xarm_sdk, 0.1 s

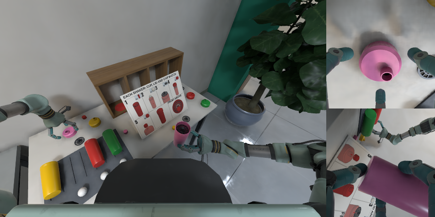R 347 -86 927, 17 98 0, 1 0 100, 56, tips 0 -31 146, 33 19 146, -33 20 146. L 462 610 840, -1 0 -100, 13 -99 0, 91, tips 0 54 146, 46 -27 147, -46 -27 147. Base. Head 0 48. Camera 104 2 1446, 67 0 -75, 0 -100 0
right.set_servo_cartesian([346.9, -85.8, 927.5, 89.9, -0.4, 170.0])
right.set_gripper_position(336)
right.move_thumb(0.0, -31.2, 145.8)
right.move_index(33.2, 19.3, 146.0)
right.move_middle(-33.3, 19.6, 146.1)
left.set_servo_cartesian([461.7, 609.6, 840.0, -179.8, 0.4, 7.6])
left.set_gripper_position(546)
left.move_thumb(0.0, 53.6, 146.4)
left.move_index(46.5, -26.8, 146.7)
left.move_middle(-46.4, -27.1, 146.7)
base.move(0.0, 0.0, 0.0)
head.move(0.0, 48.0)

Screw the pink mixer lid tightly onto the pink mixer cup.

right.set_servo_cartesian([347.1, -85.9, 927.6, 89.8, -0.4, 170.0])
right.set_gripper_position(246)
right.move_thumb(0.0, -23.6, 143.6)
right.move_index(-0.9, 11.3, 132.0)
right.move_middle(1.7, 11.6, 132.1)
left.set_servo_cartesian([461.8, 609.8, 821.9, -179.7, 0.2, 7.6])
left.set_gripper_position(547)
left.move_thumb(0.0, 53.8, 146.4)
left.move_index(46.7, -26.7, 146.5)
left.move_middle(-45.8, -26.6, 146.4)
base.move(-0.1, 0.0, 0.0)
head.move(0.1, 48.0)
